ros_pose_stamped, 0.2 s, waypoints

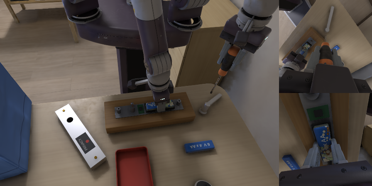R 306 125 64, -5 14 -99, -97 -26 1, 30. L 277 303 270, 0 0 -100, 64 76 0, 30. Base. Camera 694 69 621, -62 -4 -79, -9 100 2
right_pose: {position: {x: 0.3056, y: 0.1252, z: 0.0637}, orientation: {x: -0.790, y: 0.609, z: 0.061, w: 0.039}}
right_gripper: {position: 0.0301}
left_pose: {position: {x: 0.2767, y: 0.3034, z: 0.2696}, orientation: {x: -0.343, y: -0.939, z: 0.001, w: 0.002}}
left_gripper: {position: 0.0297}
base: {forward: 0.0000, left: 0.0000, turn_left: 0.000}

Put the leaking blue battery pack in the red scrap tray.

right_pose: {position: {x: 0.3054, y: 0.1247, z: 0.0688}, orientation: {x: -0.790, y: 0.608, z: 0.061, w: 0.041}}
right_gripper: {position: 0.0203}
left_pose: {position: {x: 0.2768, y: 0.3033, z: 0.2699}, orientation: {x: -0.343, y: -0.939, z: 0.000, w: 0.002}}
left_gripper: {position: 0.0207}
base: {forward: 0.0001, left: -0.0001, turn_left: 0.000}
